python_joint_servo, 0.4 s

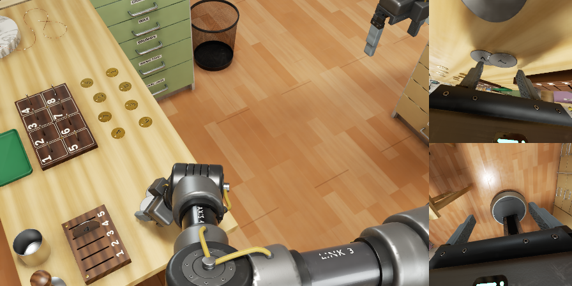R joints 140 -4 -113 90 -61 50 -173, 457 21 272, 0 0 -100, 0 -100 0, 110. L joints -43 105 20 115 -43 -34 147, 499 586 26, 56 31 -77, -50 86 -2, 68. Torso joints 614. Camera 17 697 889, 51 -29 -81, -50 -87 0
right.servo_j([2.445, -0.077, -1.972, 1.578, -1.071, 0.866, -3.012])
right.gripper.move(0.110)
left.servo_j([-0.746, 1.826, 0.356, 2.005, -0.746, -0.595, 2.559])
left.gripper.move(0.068)
torso.move(0.614)

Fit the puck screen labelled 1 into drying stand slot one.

right.servo_j([2.444, -0.080, -1.974, 1.575, -1.071, 0.868, -3.014])
left.servo_j([-0.794, 1.832, 0.355, 1.990, -0.689, -0.605, 2.540])
